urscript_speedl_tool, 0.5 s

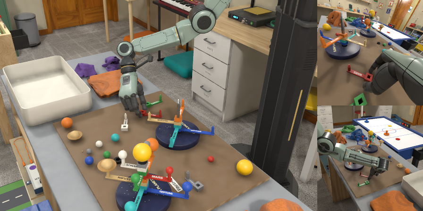R -73 751 1165, 36 93 -10, -28 0 -96, 22, tips 20 28 149, 20 85 150, 8 52 90, -13 49 80. Base. Camera 1543, 0 53 85, 100 0 0

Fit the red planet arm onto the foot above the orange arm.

speedl(in_tool([0.000, 0.000, 0.001, 0.00, 0.00, 0.00]), a=5)
rq_move(243)
set_thumb([0.000, 0.025, 0.000])
set_index([0.003, -0.023, 0.000])
set_middle([0.000, 0.000, 0.000])
set_ring([0.000, 0.000, 0.000])
set_base([0.000, 0.000, 0.000])
